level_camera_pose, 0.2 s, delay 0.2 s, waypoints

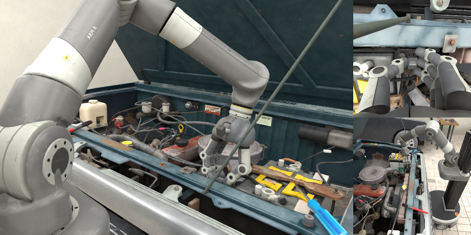R 142 332 646, -21 97 -10, -74 -9 66, 20, tips 0 -21 176, 30 16 177, 0 22 179, -30 16 177. Camera 1228, 1 25 97, 100 -4 0
R535583411479597490426491566020t500500500i500500500m500500500r500500500

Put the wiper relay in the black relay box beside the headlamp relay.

R535584411479597491425490566006t500505498m500489497r500501500
